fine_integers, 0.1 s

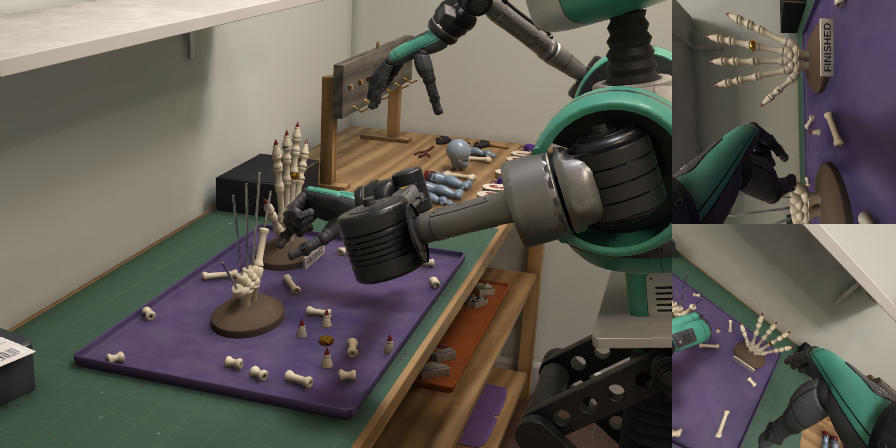R 461 -301 299, 0 0 -100, 100 0 0, 96, tips 15 -12 123, 21 106 124, 4 106 125, -13 107 122, -28 104 102. L 574 -47 100, 56 57 -60, -80 57 -21, 10, tips 15 -29 124, 15 -65 126, 6 -43 74, -10 -40 66, -21 -39 59. Base. Camera -6 1385 644, 31 -90 -31, -94 -34 3
46113,-30050,29871,-22212,-22206,6,9600,1496,-1204,12306,2110,10565,12424,396,10633,12532,-1253,10669,12162,-2814,10436,10223,57401,-4704,10008,-11197,19236,2963,994,1466,-2939,12414,1531,-6525,12553,610,-4342,7408,-989,-4004,6576,-2098,-3910,5911,0,0,0

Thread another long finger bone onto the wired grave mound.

46118,-30043,29871,-22205,-22212,8,9600,1492,-1200,12307,2112,10562,12425,393,10631,12533,-1256,10666,12164,-2816,10434,10224,57546,-5259,9442,-13350,19026,2756,1022,1479,-2985,12416,1517,-6505,12547,650,-4353,7470,-996,-3993,6572,-2131,-3905,5863,10,-8,0
